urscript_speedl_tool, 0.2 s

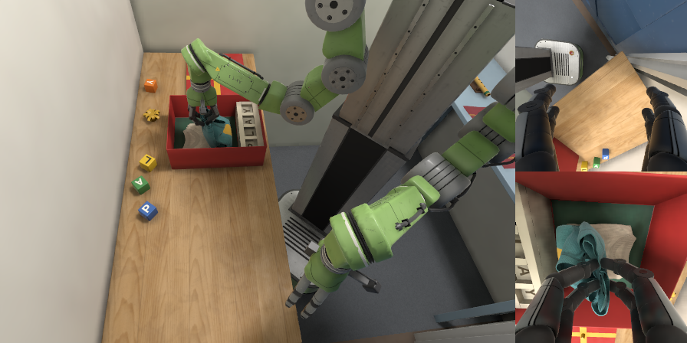R -113 769 695, 0 100 0, -98 0 -19, 0, tips 17 -8 144, 18 6 143, -18 9 144, -18 -8 144. L 183 633 144, 0 100 0, -54 0 -84, 126, tips 18 74 147, 18 -74 147, -18 -74 146, -18 74 147. Base. Camera 894, 8 84 54, 100 -10 0

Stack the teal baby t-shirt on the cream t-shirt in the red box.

speedl(in_tool([-0.004, 0.037, 0.034, 0.03, 0.01, 0.07]), a=5) # right
rq_move(255) # right
set_thumb([0.000, 0.000, 0.000]) # right
set_index([0.000, 0.000, 0.000]) # right
set_middle([0.000, 0.000, 0.000]) # right
set_ring([0.000, 0.000, 0.000]) # right
speedl(in_tool([0.000, 0.000, 0.000, 0.00, 0.00, 0.00]), a=5) # left
rq_move(0) # left
set_thumb([0.000, 0.000, 0.000]) # left
set_index([0.000, 0.000, 0.000]) # left
set_middle([0.000, 0.000, 0.000]) # left
set_ring([0.000, 0.000, 0.000]) # left
set_base([0.000, 0.000, 0.00])
